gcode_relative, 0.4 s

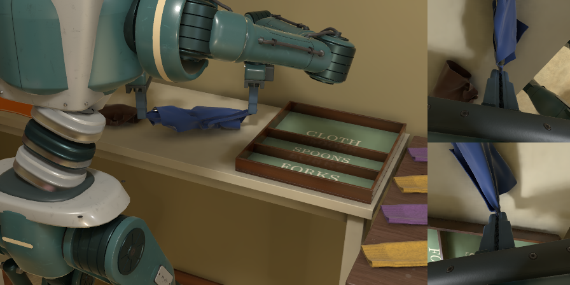R 482 -204 62, -2 2 -100, 95 31 -1, 3. L 357 33 58, 0 -2 -100, -95 -30 0, 3. Base. Camera -886 -650 719, 82 33 -46, 38 -93 1

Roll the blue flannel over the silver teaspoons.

T1 G91 G1 X-13.7 Y8.6 Z0.6 A-0.3 B0.0 C-5.2 S3.7
T2 G91 G1 X6.6 Y-6.1 Z-3.3 A0.0 B-0.1 C-5.5 S3.7
